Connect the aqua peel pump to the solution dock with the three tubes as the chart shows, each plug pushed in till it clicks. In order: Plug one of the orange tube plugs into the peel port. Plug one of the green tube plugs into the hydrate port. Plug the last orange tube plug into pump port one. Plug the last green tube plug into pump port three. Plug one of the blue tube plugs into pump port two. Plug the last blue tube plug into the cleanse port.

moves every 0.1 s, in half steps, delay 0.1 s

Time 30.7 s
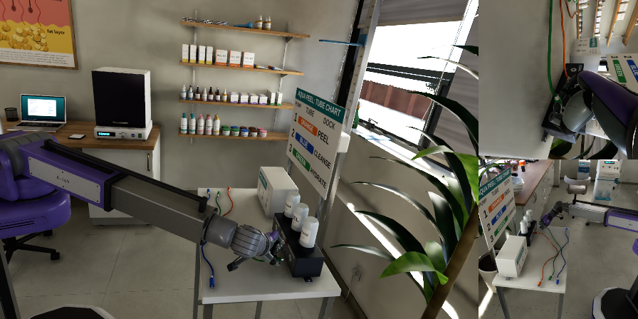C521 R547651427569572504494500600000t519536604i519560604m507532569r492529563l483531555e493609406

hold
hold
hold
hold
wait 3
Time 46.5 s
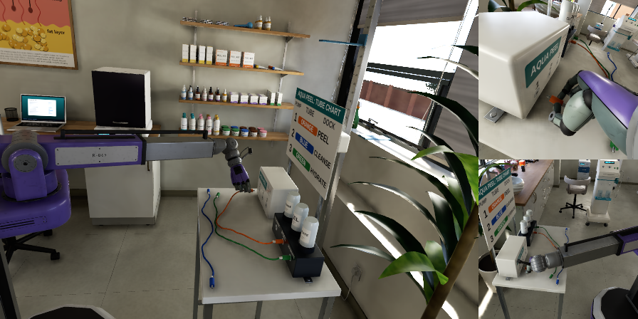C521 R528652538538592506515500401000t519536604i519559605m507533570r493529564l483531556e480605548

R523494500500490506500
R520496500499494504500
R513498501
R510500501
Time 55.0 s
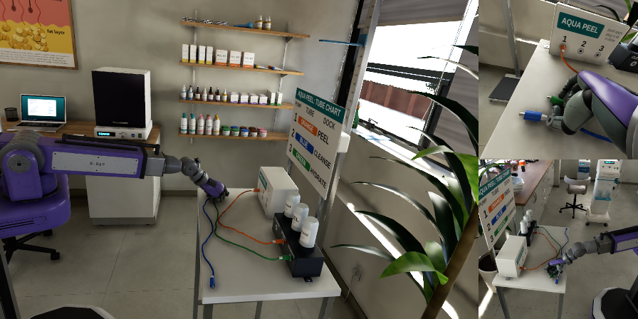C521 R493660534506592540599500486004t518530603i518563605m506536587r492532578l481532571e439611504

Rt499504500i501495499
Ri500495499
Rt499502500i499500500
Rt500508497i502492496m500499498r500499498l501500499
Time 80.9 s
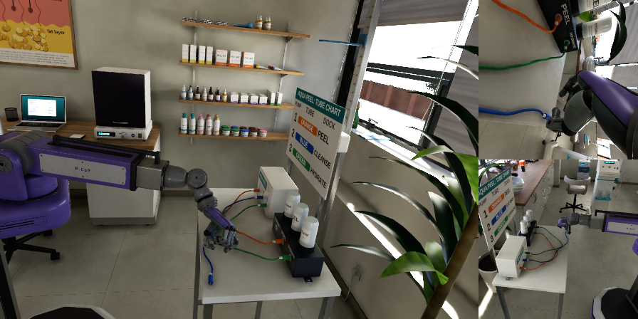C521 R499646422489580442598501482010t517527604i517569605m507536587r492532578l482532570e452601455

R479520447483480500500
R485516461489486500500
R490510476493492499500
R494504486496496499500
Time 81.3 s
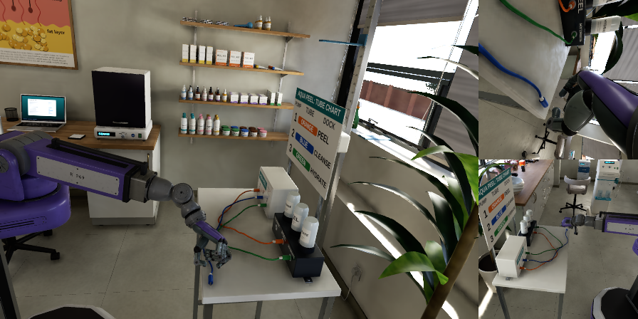C521 R495649410498573431600500497010t517527604i517569605m507536587r492532578l482532570e444607446

R497502494497498500500
hold
hold
hold
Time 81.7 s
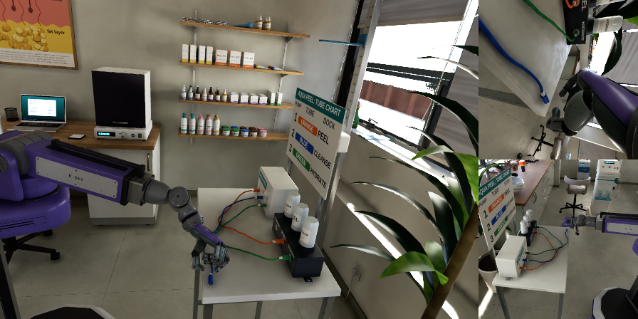C521 R495650408499571430600500499010t517527604i517569605m507536587r492532578l482532570e443608445

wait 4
R500506500
R501512501
R504524501
R506532500
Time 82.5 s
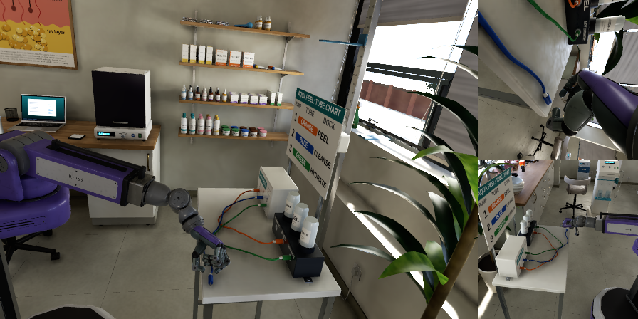C521 R495652408499571430600500499010t517527604i517569605m507536587r492532578l482532570e443609445

R506530500500498500500
R503524500
R500516500
R499510499
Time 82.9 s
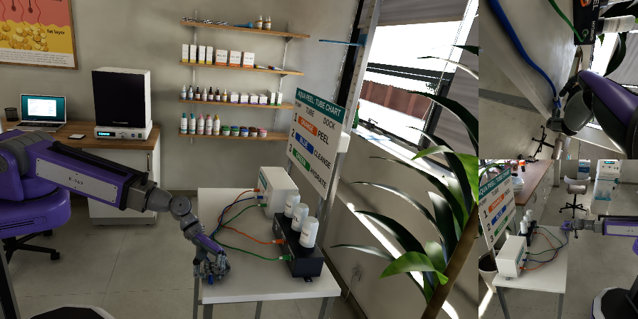C521 R496658408500571429600500500010t517527604i517569605m507536587r492532578l482532570e444614445

hold
hold
Rt500501500i500499500
Rt500505500i500496500
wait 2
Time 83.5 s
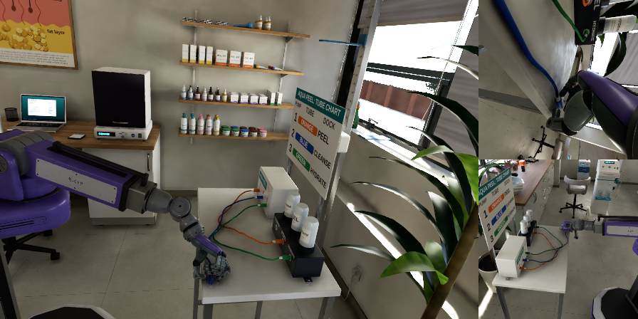C521 R496659408500571430600500500009t517528604i517568605m507536587r492532578l482532570e444615445

Ri501495499
Rt500501500
Rt500501500i501495499
Rt500502501i500496500
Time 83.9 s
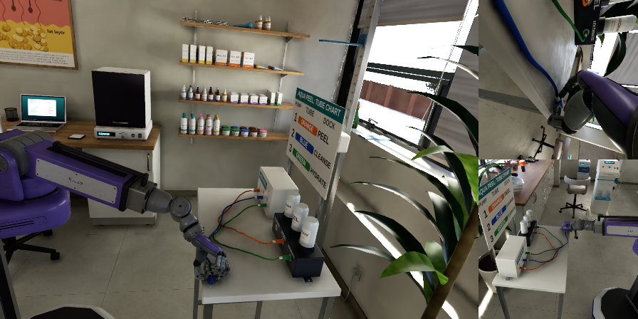C521 R496659408500571430600500500004t517532604i518565605m507536587r492532578l482532570e444615445

Rt500503500i500496500
Ri500496500
Rt500503500i500495499
Rt500499500i500499500
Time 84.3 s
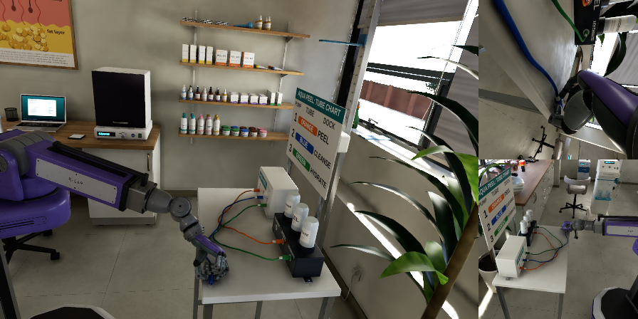C521 R496659408500571430600500500000t517535604i518562605m507536587r492532578l482532570e444615445

Rt501506496i501492496m500500498r500499498l501500499
Rt502514491i503485491m500498496r500499496l501499496
Rt503519487i505481486m500498496l502499496
Rt503518488i504483487m500498496r500499496l502499496
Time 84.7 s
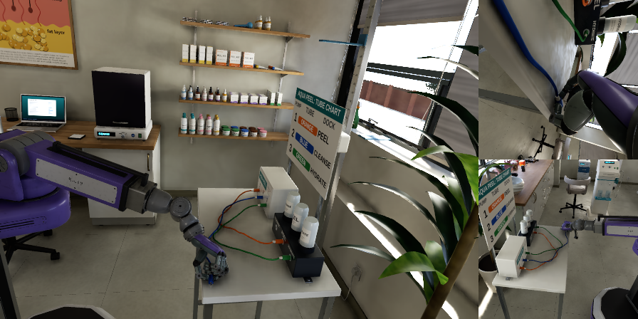C521 R496659408500571430600500500000t517536603i519560604m507535585r492531577l482532569e444615445

Rt503520487i504482487m500498496r500499496l502500496
Rm500498496r500499496l501499496
Rm500499496r500499496l501499496
Rm500499496r500499496l500499496
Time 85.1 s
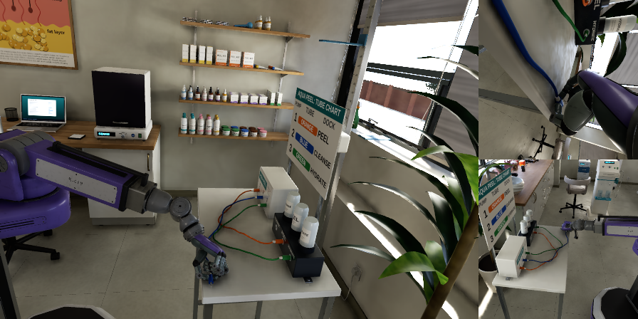C521 R496659408500571430600500500000t517537603i519559603m507533580r492530572l484531563e444615445

R500502500m500499496r500499496
Rm500499496r500499496
Rm500499496r500499496l500501499
hold
R500500500m500500498r500500497l501501499
R500494500
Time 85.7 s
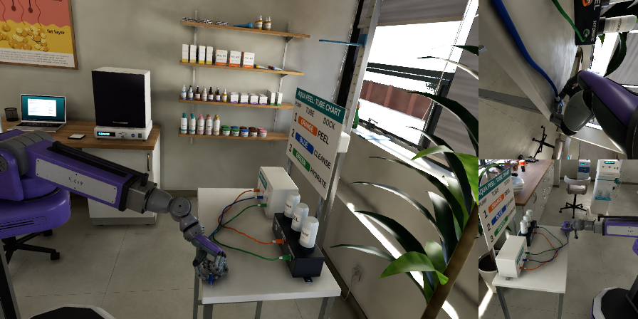C521 R496659408500571430600500500000t517537603i519559603m507531573r492528566l483530558e444615445

R501482501m500501498r500501498
R503468506499496499500t502516489i503485490m500501498r499500497l500500499
R509464517499486499500t502511493i502489494m500500497r499500497l500500498
R519468529500474500500t501509495i501491496m500500498l500500499
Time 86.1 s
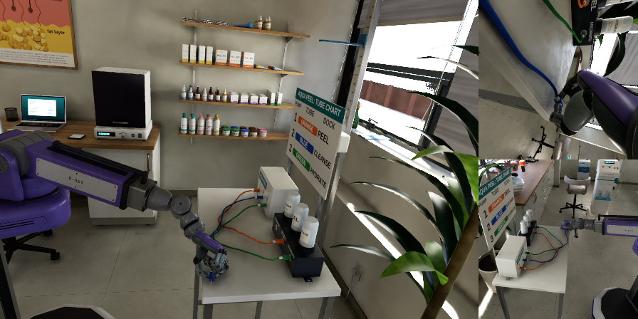C521 R497656409501571429600500501000t517537604i519559603m507532571r492528565l483531557e444612445

R526476539500464500500t502510494i502490495
R529478545500460500500m500501500l501500501
R529482545501460499500t502512493i503488493r500501499
R529486545501460499500t502514491i503486491
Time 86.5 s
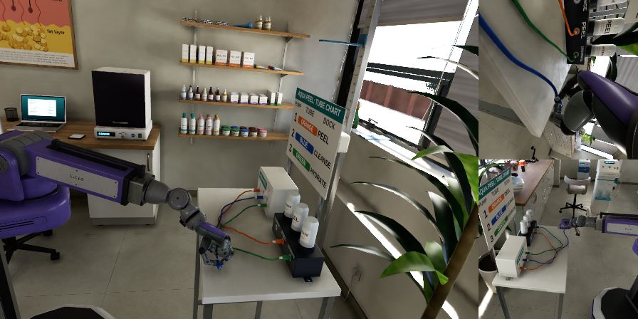C521 R502650416516571431597500523000t518536604i519559604m507532569r492528563l483531555e443608445

R529488545501458499500t502516490i500484489
R530492546503460500500t503518489i498484488
R530496546503460500500t504520486i503482486
R532498548501458499500
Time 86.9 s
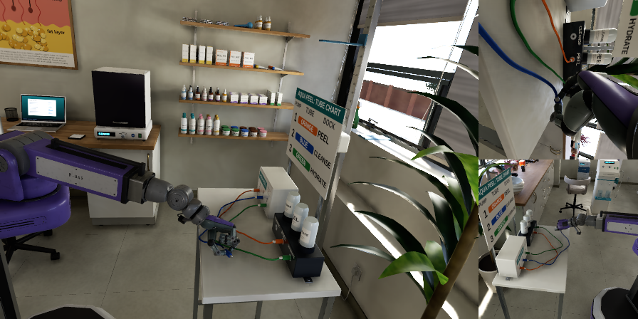C521 R508648425533571437588500547000t517537604i520559604m507532570r492529563l483531556e444606445

R530498546501458499500
R530500546501460501500
R532500545501460501500
R533500546503458500500
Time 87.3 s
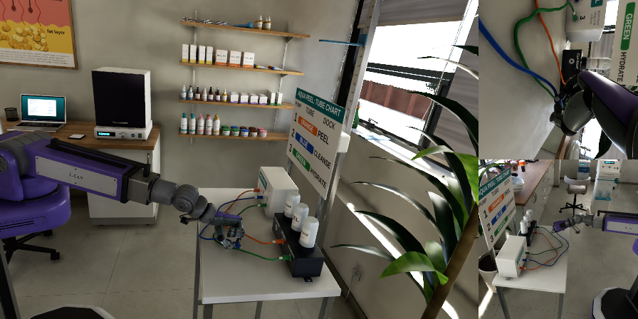C521 R516648437550571451569501572000t517537604i519559604m507532570r492529563l483531556e448606443

R532500545503458500500
R530500546503460500500
R532500548503460500500
R532500545500460500500
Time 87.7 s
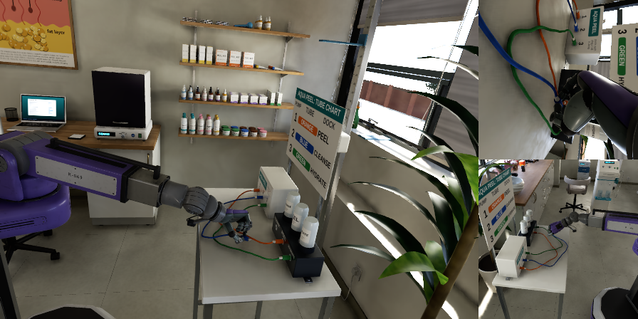C521 R523648447562571468546500589000t517537604i519559604m507532570r492529563l483531556e457606441

R532502545500458500500
R530504546501458501500
R530504546501460501500
R532506545501460501500
